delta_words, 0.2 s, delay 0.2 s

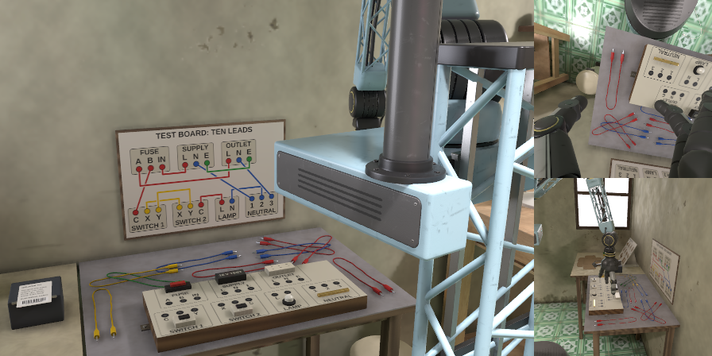R 259 457 1357, 0 100 0, -85 0 -53, 116, tips 0 -74 176, 30 124 157, 0 66 178, -30 124 157. Camera 1519, 0 27 96, 100 0 0

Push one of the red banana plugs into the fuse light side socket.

R left 100 down 15 away 21 tipaway 0 close 29t500512500i500500500m500482500r500500500
